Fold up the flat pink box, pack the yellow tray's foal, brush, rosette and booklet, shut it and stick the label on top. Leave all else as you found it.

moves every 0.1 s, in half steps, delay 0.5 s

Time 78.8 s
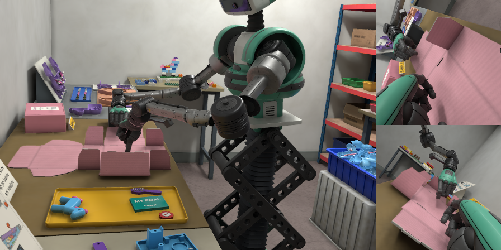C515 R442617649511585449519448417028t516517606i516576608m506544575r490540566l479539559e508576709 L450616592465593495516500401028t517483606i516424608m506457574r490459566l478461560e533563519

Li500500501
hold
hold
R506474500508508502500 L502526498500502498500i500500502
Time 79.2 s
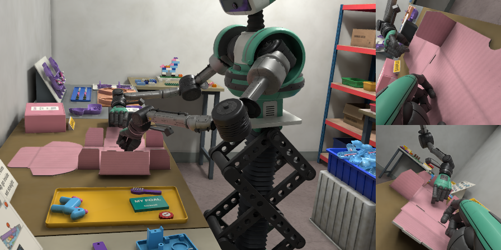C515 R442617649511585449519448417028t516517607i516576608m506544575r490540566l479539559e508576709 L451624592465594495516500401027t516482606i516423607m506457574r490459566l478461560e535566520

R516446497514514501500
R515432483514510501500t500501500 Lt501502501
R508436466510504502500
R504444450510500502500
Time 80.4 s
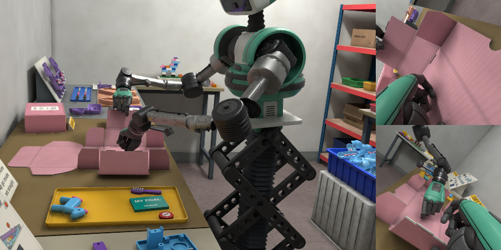C515 R447598636506593463515463408027t516518607i516576608m506544575r490540566l479539559e509573714 L451624592465594495516501401027t515482606i516424607m506457574r490459566l478461560e534566520

R498518496500500496500r500500503l501500502 Lt503502501
Rr500500504
Rt499501499
R500516498i500498500r500499505 Li500499503
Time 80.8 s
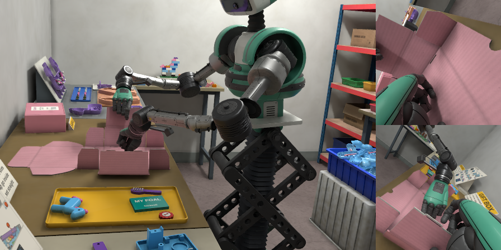C515 R448599627503596473515473405028t517517607i516576608m506544575r490541563l478539558e505573710 L451624592465594495516501401028t515482606i516424607m506457574r490459566l478461560e534566520

R498504506502502496500t499500500i501495500r500499503l500499501
R497490514506502496500i501495500
R495486520506502498500i501495500
R493484520508502500500i500495500 Li500498502
R495492520508500500500i500495500
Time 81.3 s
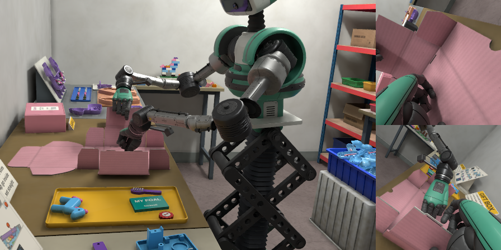C515 R447599627502596473516473405028t517517607i516576608m506544575r490541563l479540559e505572710 L451624592465594495515501401028t516483607i516424607m506457574r490459566l478461560e534566520

R495496516510500500500i501495500
R495500514510500502500i501495500 Lt504502500
R494502510510500502500i501495500 Li500498502
R494504508508500500500i500495500
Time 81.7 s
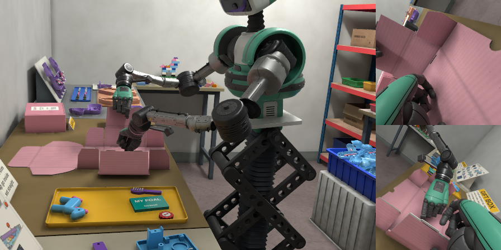C515 R448598628503597476514476404026t516517607i517572608m506544575r490540566l479539560e505571711 L451624592465594496515501401028t516483607i516424608m506457574r490459566l478461560e534566520

R496504506506500500500i500495500 Li500497502
R496502506504500500500i500495500
R496502506504500500500i501495500
R496502506504500500500i501495500 Li499497502
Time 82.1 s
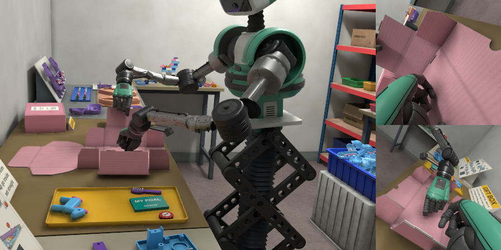C515 R447596633502599483514483402022t516516607i518565608m506544575r490540566l479539560e504569713 L451624592465594496515501401028t516483607i516424608m506457574r490459566l478461560e534566520

R496502506i501495500
R496502506t500501500i500499499
R494502506t500507499i500496497m500500498r500500499l500501499 Lt504503501
R496502506t501513497i502491493m500500497r500500497l501500497
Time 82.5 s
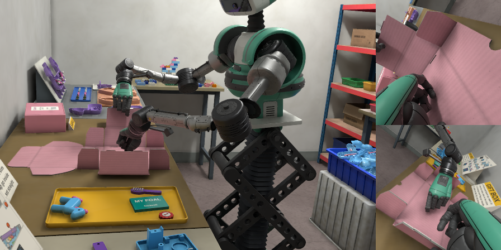C515 R447596635502599488514488402019t516516607i518559608m506544575r490540566l479539560e503568714 L451624592465594496515501401028t516482606i516424607m506457574r490459566l478461560e534566520

R496502504t501517495i503487491m500500497l501500497
R496502502t501512496i502491494m500500497r500500497l501501497 Li499497503
Rt502515495i502489495m500500497r500500497l501500497
Ri502488495m500500497r500500497l500500498
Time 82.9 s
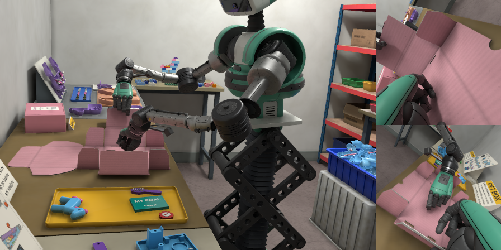C515 R447597637502599490514489402017t516517607i519553608m506544575r490540566l479539560e503568714 L451624592465594496515501401027t516482606i516424607m506457574r490459566l478461560e534566520

Rt502513493i503487493m500500497r500500497l500500498 Lt505503501
Ri503486490m500500497r500500497l500500498
R496506498504500500500m500500497l500501498
R498512498518500501500
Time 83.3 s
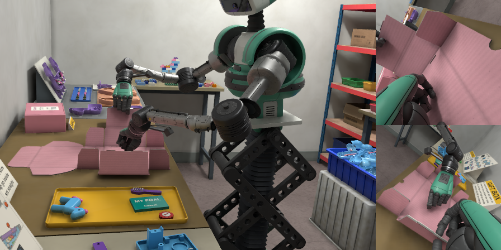C515 R446597638502599489514489402000t517530605i521546602m506544571r490540563l479539556e504568715 L451624592465594495515501401028t516482606i516424607m506457574r490459566l478461560e534566520

R500518496530500505500m500500497r499501499l500501499
R500526494536500504500 Li499496503
R500532494536500504500
R500538492536500504500m500501499r500501499l500501499
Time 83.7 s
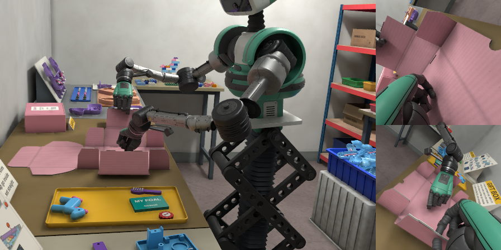C515 R446596638502599489514489402000t517533608i520546605m506544567r491540559l479540553e504567715 L451624592465594496515501401028t516483606i516424607m506457574r490459566l478461560e534566520

R500544490534500504500
R499548488534500504500 Lt505503500i499495502
R501550486532500505500i504485488r500502499
R501548482530500505500
